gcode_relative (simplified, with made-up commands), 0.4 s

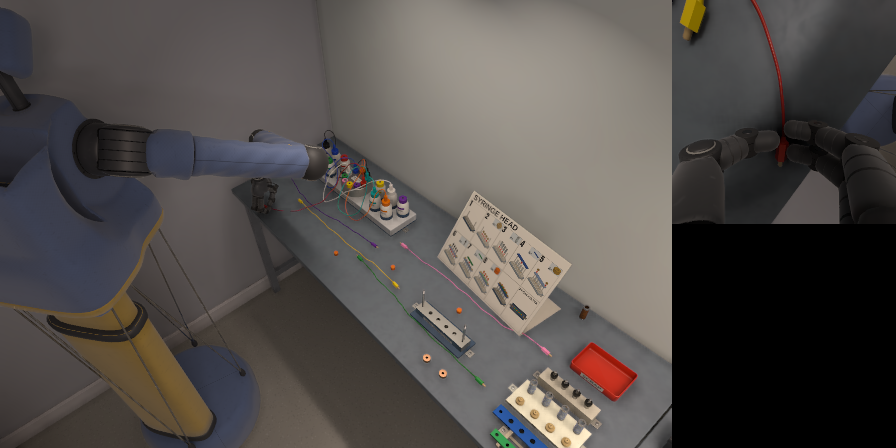R 640 -276 5, 0 1 -100, -97 24 0, 6, tips 0 -17 159, 15 9 160, -15 14 160. Base. Camera -764 -1083 1402, 67 24 -70, 23 -97 -10

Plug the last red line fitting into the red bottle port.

G91 G1 X0.0 Y0.0 Z0.0 A0.0 B0.0 C0.0 S0.0
M100 (thumb) 0.0 3.4 -1.6
M100 (middle) 0.0 -3.5 -1.0
